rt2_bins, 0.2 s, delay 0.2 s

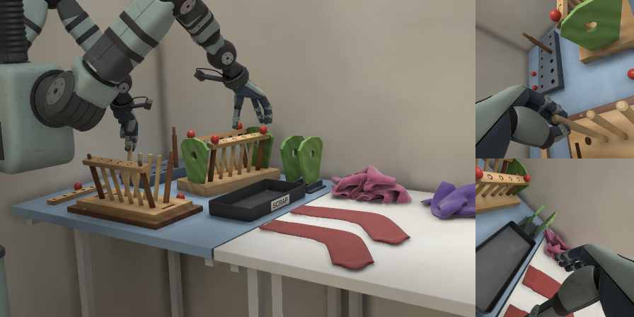R 542 -239 253, 0 0 -100, 100 1 0, 81, tips 13 -10 103, 18 89 104, 3 90 105, -11 90 102. L 434 135 166, -18 -3 -98, -76 -64 16, 1, tips 13 -30 104, 21 -48 106, 6 -41 105, -8 -36 47. Base. Camera -658 -1449 531, 67 71 -21, 72 -70 -4

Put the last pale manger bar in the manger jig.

0 128 128 128 128 128 128 0 128 128 128 128 128 128 128 128 128 128 128 128 128 129 126 128 128 128 255 128 128 128 128 128 128 128 128 128 128 128 128 128 128 128
